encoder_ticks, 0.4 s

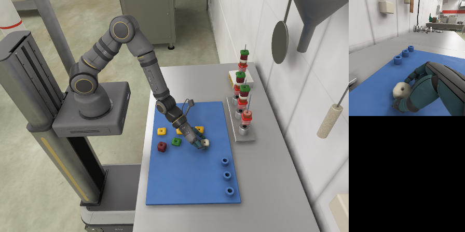R joints -16 43 -29 123 36 -28 63, 520 -164 24, 68 4 -73, 7 -100 0, 26, tips 13 12 105, 13 66 105, 5 36 63. Torso joints 577. Base. Camera 463 -767 794, -6 70 -71, 100 1 -7
1864,2533,1717,3443,2462,1729,2767,26,13,12,105,13,66,105,5,36,63,577,0,0,2048

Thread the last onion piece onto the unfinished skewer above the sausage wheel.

1866,2532,1718,3445,2459,1726,2769,19,13,17,105,13,61,105,5,36,62,577,0,0,2048
